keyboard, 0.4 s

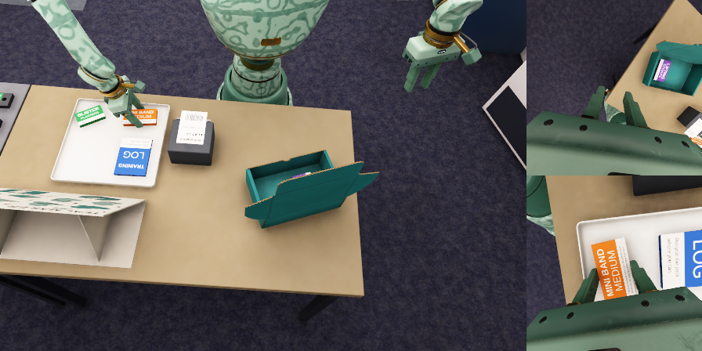R -324 965 704, 31 95 1, 8 -2 -100, 55. L 406 656 602, 4 99 -13, -95 0 -30, 34. Base. Camera 1745, 6 88 46, 100 -6 0

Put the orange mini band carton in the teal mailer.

R> a1 r16 x11
